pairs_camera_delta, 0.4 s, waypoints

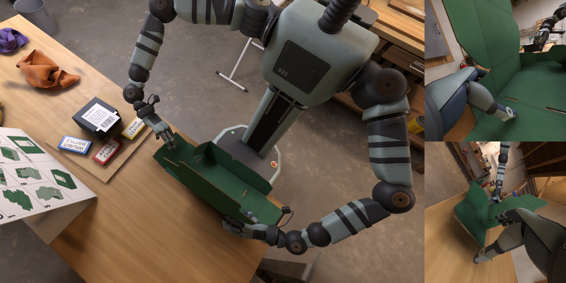R -173 0 805, 10 79 60, 77 33 -55, 81, tips 12 -11 103, 18 89 104, 3 90 105, -11 90 102. L 85 260 753, -53 -25 81, 84 -4 53, 80, tips 15 7 103, 17 -81 106, 3 -89 105, -11 -90 102. Base. Camera 805, 11 -44 -89

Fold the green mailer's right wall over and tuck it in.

R: position x=+25 y=+32 z=+18 rotation rx=-1.9 ry=-1.1 rz=-3.8 thumb thumb_x=+0 thumb_y=+1 thumb_z=+0 index index_x=+0 index_y=+1 index_z=+1 middle middle_x=+0 middle_y=+0 middle_z=+0 | L: position x=-1 y=+0 z=+6 rotation rx=-0.1 ry=-0.4 rz=+0.2 grip=-4 thumb thumb_x=-6 thumb_y=-2 thumb_z=+0 index index_x=+1 index_y=+3 index_z=+1 middle middle_x=+0 middle_y=+0 middle_z=+0 ring ring_x=+0 ring_y=+0 ring_z=+0 | base forward=+0 left=+0 turn_left=+0.0
